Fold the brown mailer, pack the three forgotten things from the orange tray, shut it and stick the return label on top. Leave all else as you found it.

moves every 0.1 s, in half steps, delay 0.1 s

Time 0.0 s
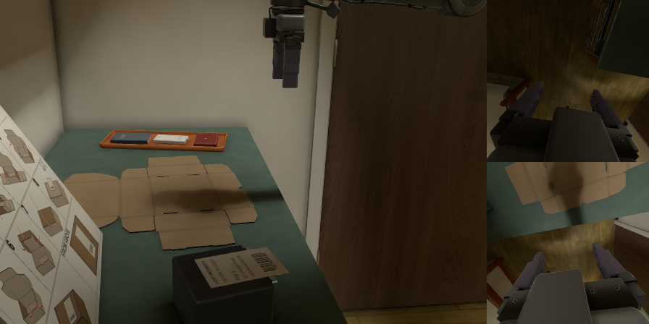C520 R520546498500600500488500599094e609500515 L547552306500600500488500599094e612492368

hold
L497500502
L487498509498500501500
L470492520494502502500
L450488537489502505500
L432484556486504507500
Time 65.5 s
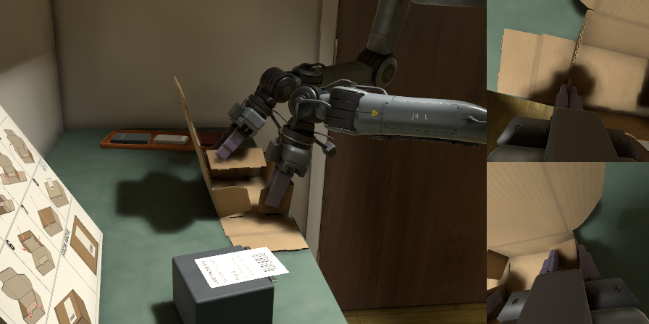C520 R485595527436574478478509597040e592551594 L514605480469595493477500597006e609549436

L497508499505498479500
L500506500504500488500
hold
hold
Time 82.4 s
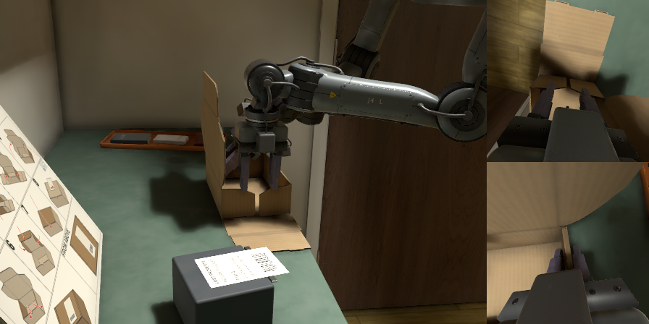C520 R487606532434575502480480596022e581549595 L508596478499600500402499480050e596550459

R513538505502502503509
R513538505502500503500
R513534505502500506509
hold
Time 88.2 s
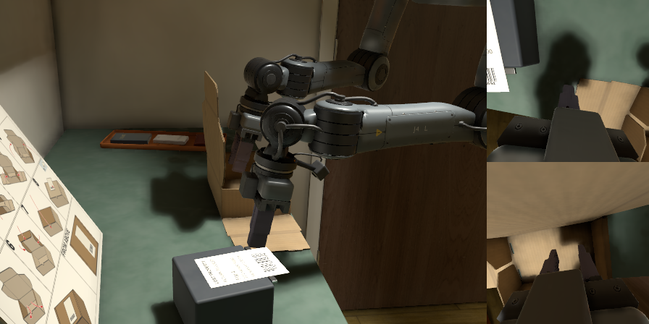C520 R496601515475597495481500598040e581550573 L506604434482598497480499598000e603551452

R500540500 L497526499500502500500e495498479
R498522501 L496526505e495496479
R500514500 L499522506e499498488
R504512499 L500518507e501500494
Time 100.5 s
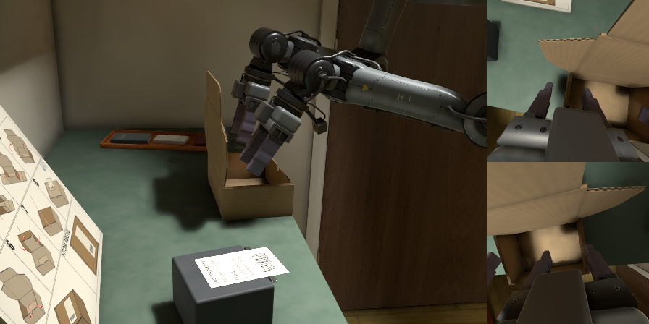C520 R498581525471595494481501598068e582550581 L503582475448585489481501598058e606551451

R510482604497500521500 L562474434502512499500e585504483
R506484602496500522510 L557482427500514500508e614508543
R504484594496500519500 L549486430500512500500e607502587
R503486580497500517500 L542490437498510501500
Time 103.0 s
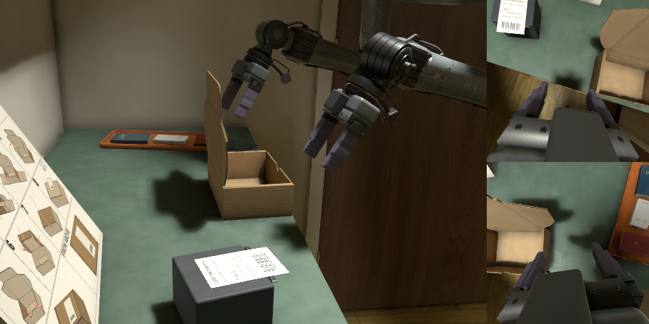C520 R492575554455587480459500591091e592552608 L535575460449585485472500596076e643551494

hold
hold
hold
hold
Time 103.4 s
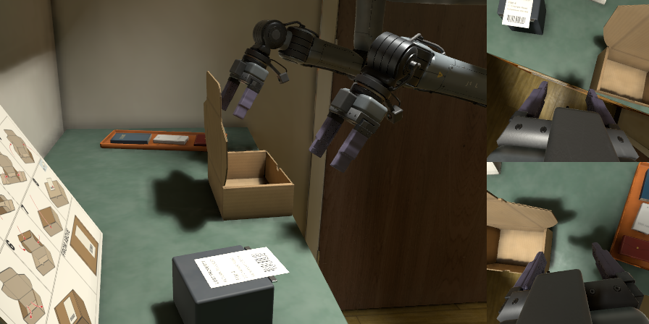C520 R491575552455587478456500590091e589552610 L537575460450585483469501595076e644551498

hold
L500500500
hold
hold
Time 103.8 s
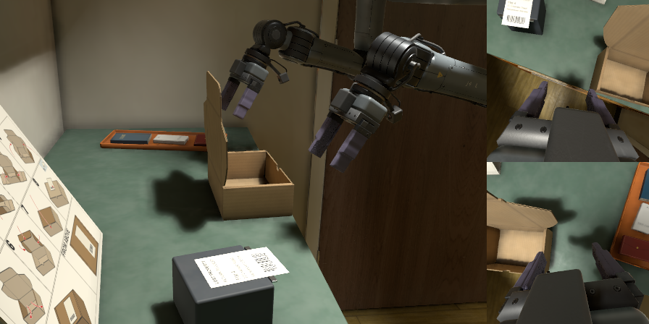C520 R491575552455587478456500590091e590552610 L537575460450585483469501595076e644551497

R494516531500504500500
R486532561500508500500
R472538577501512497500
R454536578501514497500
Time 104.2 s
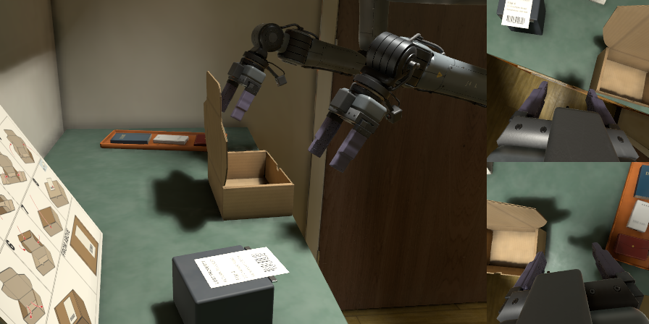C520 R490579559455587479459500591091e595552606 L537575460450585483469501595076e644551497

R431526569502514499500
R418518561502514499500
R410512556502514499500
R409510552502514499500
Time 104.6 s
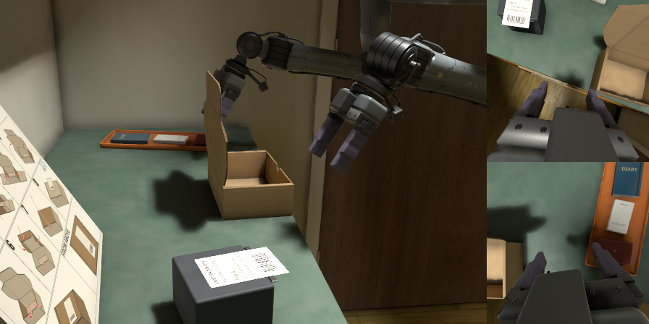C520 R476585574455588484469501595091e590552593 L537575460450585483469501595076e644551497

R410510549502512499500
R409510547502512499500
R407508549502514499500
R408508550501514497500
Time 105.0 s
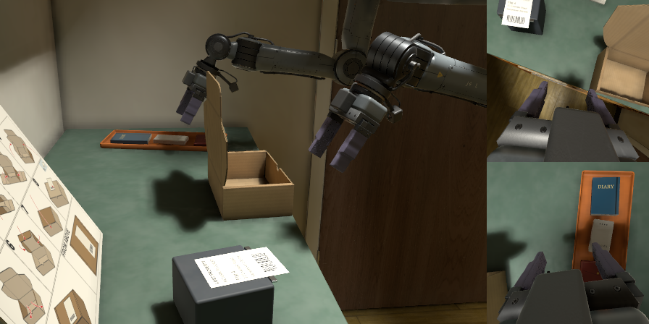C520 R456588585455589489478500598091e570551592 L537575460450585483469501595076e644551497

R410510549501514497500
R409510547502514499500
R410508549502514499500
R412508548500514500500
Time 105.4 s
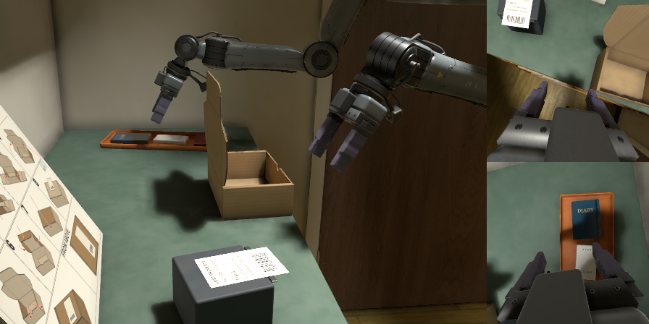C520 R435590596456590495489500599091e550545595 L537575460450585483469501595076e644551497

R419508545500512500500
R431508537502510499500
R461504521
R487500506
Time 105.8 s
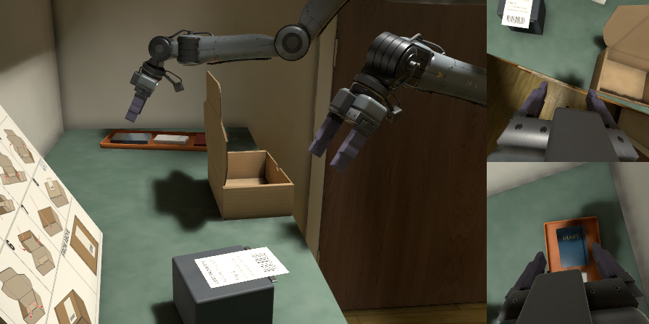C520 R417592606456590499498500600091e531534599 L537575460450585483469501595076e644551497

hold
hold
R497530502500502500500
R494562502
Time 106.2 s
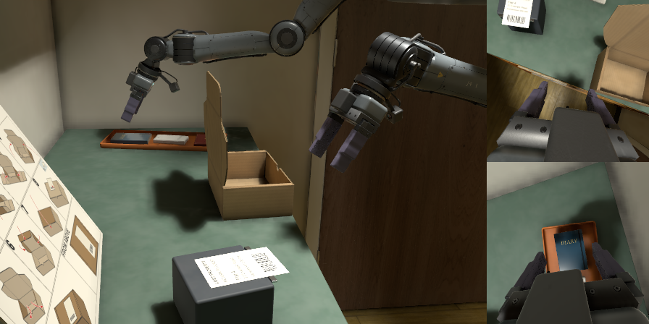C520 R416592606456590499498500600091e530533600 L537575460450585483469501595076e644551497

R496562501
R497546499
R498538501
R500534500
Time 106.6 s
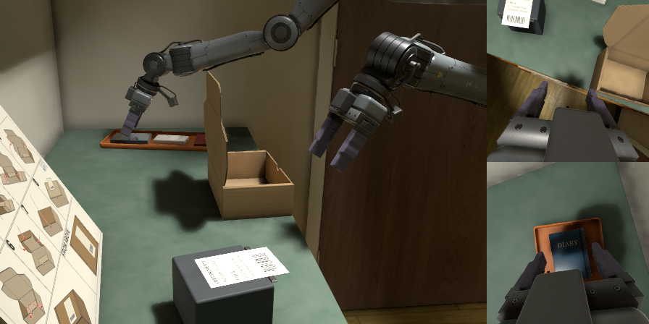C520 R415604606457590500499500600091e525529601 L537575460450585483469501595076e644551497

R500520500
hold
hold
R502500499500502500460
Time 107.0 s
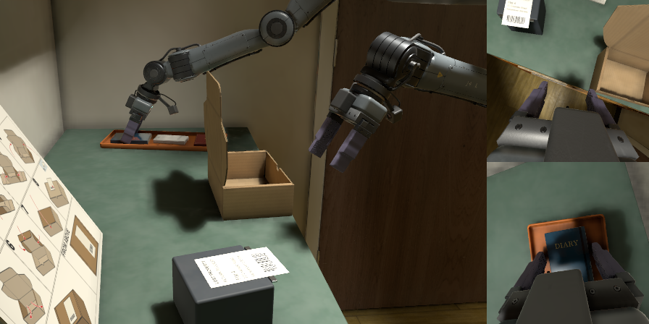C520 R415609607456590500499500600091e523527602 L537575460450585483469501595076e644551497

R500500500500502500460
R500500500500500500460
hold
hold
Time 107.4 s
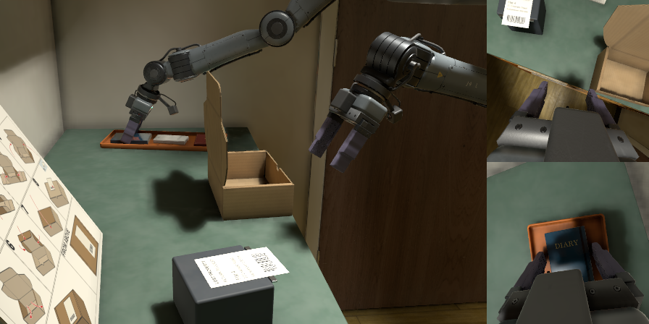C520 R415609607456590500500500600090e523527601 L537575460450585483469501595076e644551497

R502500499500500500460
R502500499500500500490
R500500500500500500490
R500500500500500500490
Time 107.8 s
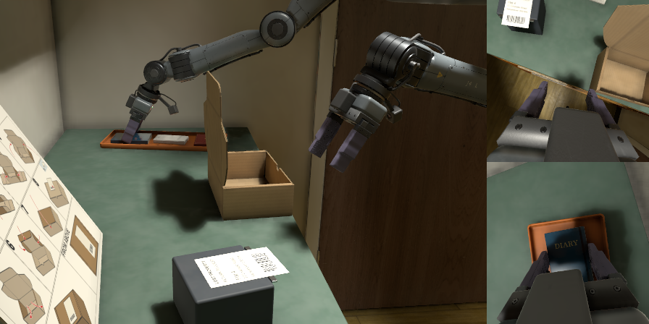C520 R415609607456590500500500600077e523527601 L537575460450585483469501595076e644551497

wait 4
R498474501
R498444501
R500422500
R505414497
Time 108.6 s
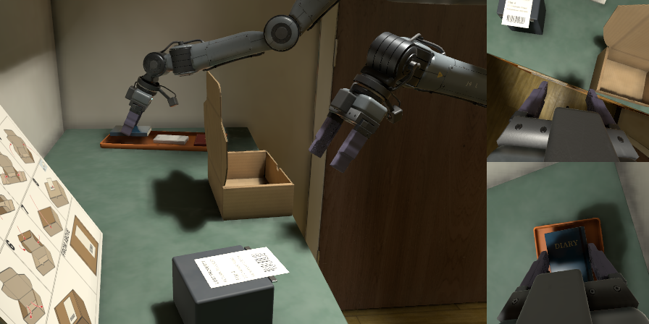C520 R415601607456590500500500600077e526530601 L537575460450585483469501595076e644551497

R532426483500498500500
R562450467
R584478457500498500500
R589492454500496500500
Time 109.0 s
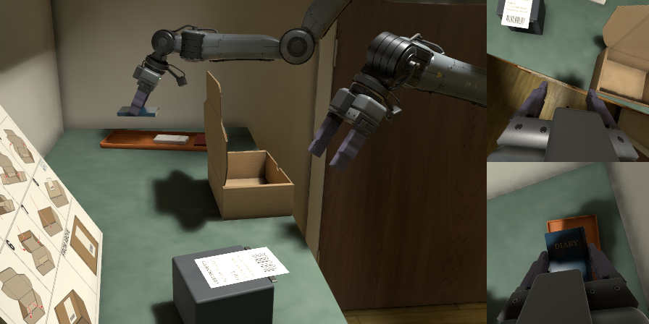C520 R424586602456590499499500600077e536538598 L537575460450585483469501595076e644551497

R589496454500496500500
R591496453500496500500
R593498451
R593500451499496498500
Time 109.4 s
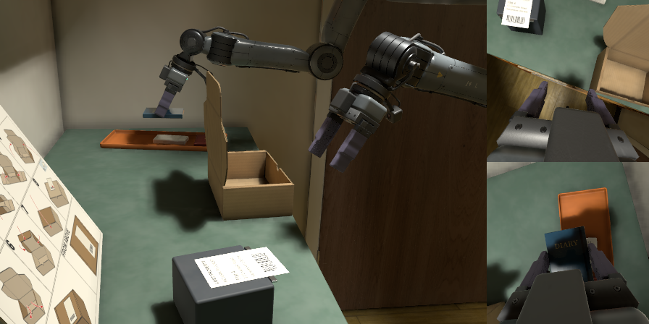C520 R445585592456590498496500600077e556547597 L537575460450585483469501595076e644551497

R593498451
R591498453500496500500
R592498454502496499500
R591498453502496499500
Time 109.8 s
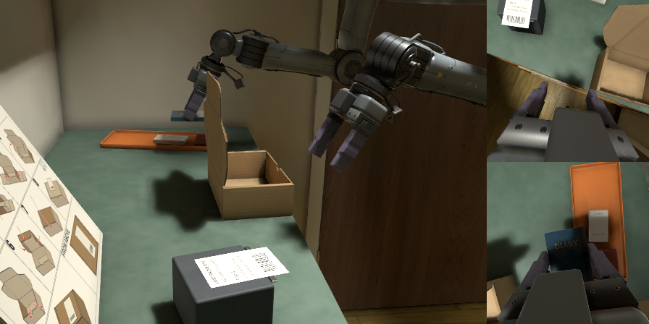C520 R465584581456590497493500600077e573552603 L537575460450585483469501595076e644551497

R585498447500496500500
R582498439499496498500
R573498429499496498500
R560500418500496500500
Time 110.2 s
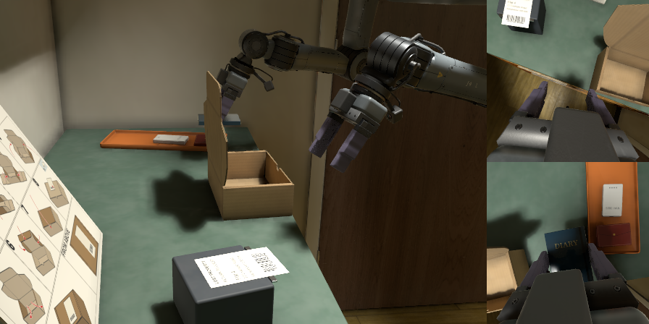C520 R484583569456590496490500600077e581551618 L537575460450585483469501595076e644551497

R544502408500496500500
R530504402499496498500
R522504398499496498500
R517504397500496500500
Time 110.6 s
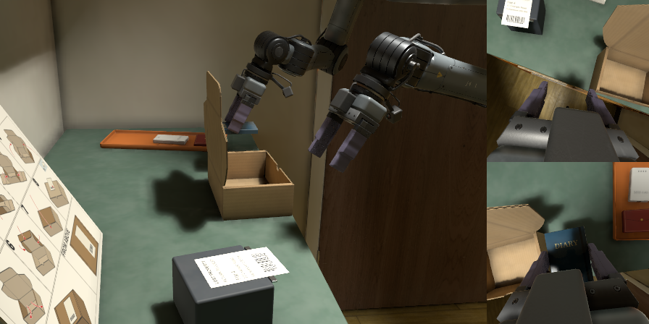C520 R493584548457590495488500599077e565547626 L537575460450585483469501595076e644551497

R514504399500496500500
R514502399500496500500
R517502397500496500500
R515502398500496500500
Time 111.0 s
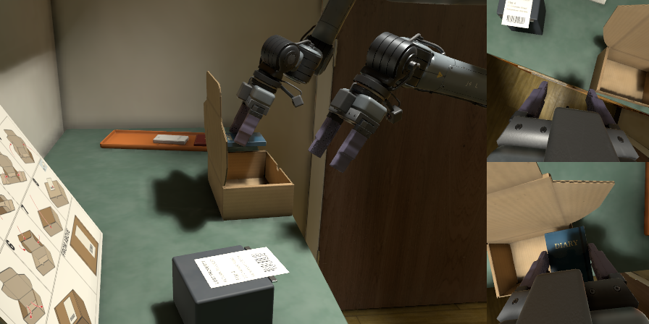C520 R497585526456590494485499599077e552545613 L537575460450585483469501595076e644551497

R515502398499496498500
R516502399499496498500
R515502408498496501500
R510500423498496501500
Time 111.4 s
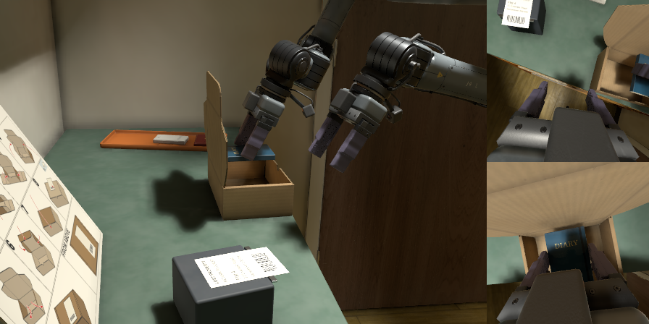C520 R500586503457590493482500598077e548544593 L537575460450585483469501595076e644551497

R507500457
hold
hold
hold
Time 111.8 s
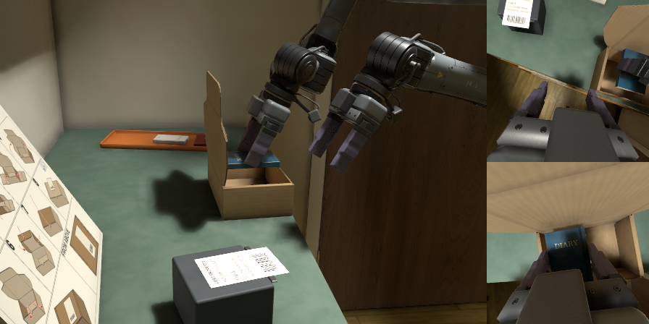C520 R502586495457590492481500598077e549542584 L537575460450585483469501595076e644551497

R500524500
R500550500
R503562501e533512488
R501564502
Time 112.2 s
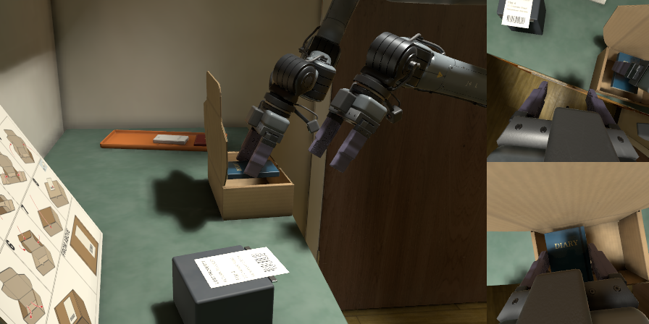C520 R502593495457590492481500598077e551544584 L537575460450585483469501595076e644551497

R500560500
R501554502
R503540501
R500524500
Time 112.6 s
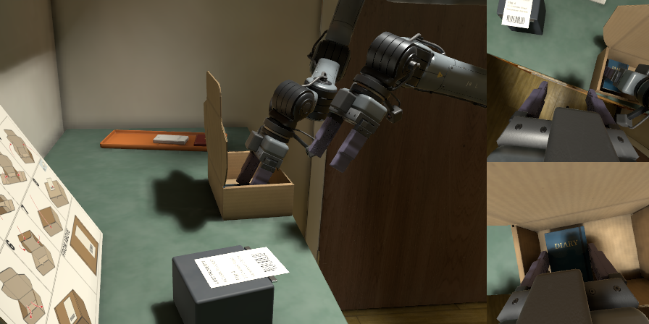C520 R502606495457590492481500598077e558546581 L537575460450585483469501595076e644551497

R498516501
R500514500500500500510
R500510500500500500509
hold
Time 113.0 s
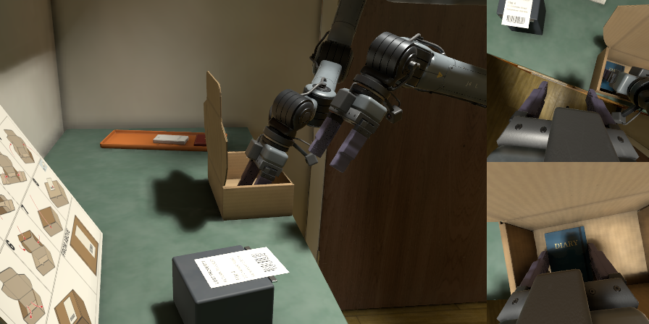C520 R502610495457590492481500598077e560546580 L537575460450585483469501595076e644551497

R500502500
hold
hold
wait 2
R500472500
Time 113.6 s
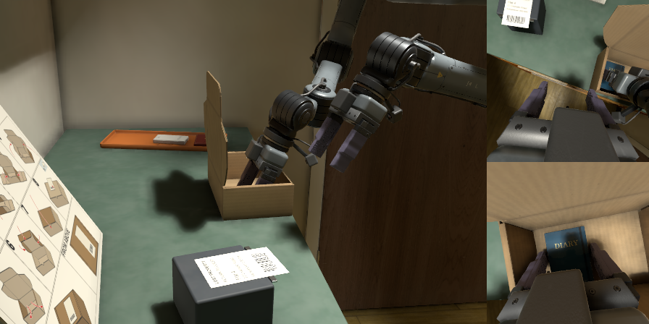C520 R502610495457590492481500598086e560546580 L537575460450585483469501595076e644551497

R500440500
R500420500
R498414504
R496418527502502499500
